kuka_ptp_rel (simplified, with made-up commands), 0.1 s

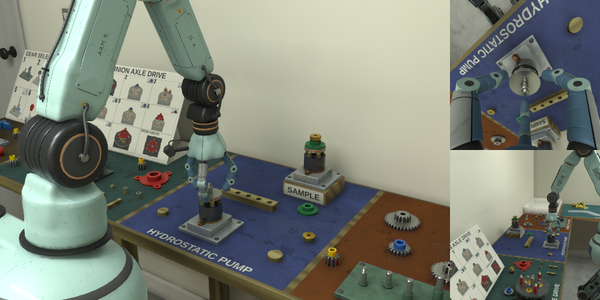R joints 6 15 133 2 24 -33, 333 -35 109, 1 0 -100, 90 43 1, 65, tips 0 -41 146, 35 20 146, -36 20 146. Torso joints 283. Base. Camera -508 -736 657, 73 57 -38, 60 -80 -3

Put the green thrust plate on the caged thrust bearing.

PTP_REL {A1 0.17, A2 -1.81, A3 -0.67, A4 -0.09, A5 2.50, A6 -0.06}
GRIP(43.7)
